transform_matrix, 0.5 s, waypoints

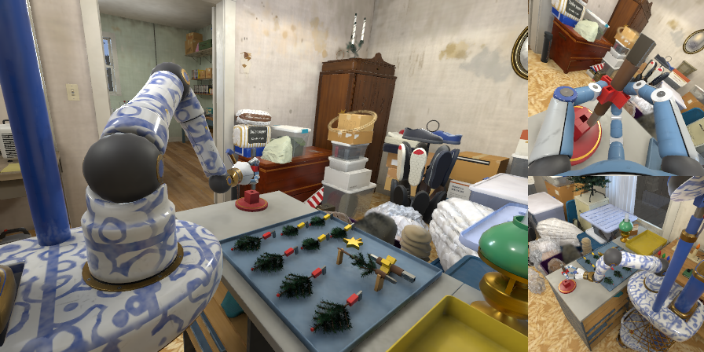R 570 403 174, 85 52 -5, 52 -85 5, 25, tips 0 -22 146, 16 11 145, -17 11 145. Base. Camera 7 -445 456, 56 77 -29, 82 -58 5
matrix: 0.018 0.524 0.852 0.570 0.071 -0.850 0.521 0.403 0.997 0.051 -0.052 0.174; gripper: 0.025; thumb: 0.000 -0.022 0.146; index: 0.016 0.011 0.145; middle: -0.017 0.011 0.145
base: 0.000 0.000 0.000

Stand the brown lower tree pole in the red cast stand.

matrix: 0.009 0.594 0.805 0.567 0.012 -0.805 0.594 0.415 1.000 0.004 -0.015 0.176; gripper: 0.010; thumb: 0.000 -0.004 0.138; index: -0.001 -0.003 0.133; middle: 0.002 -0.003 0.133
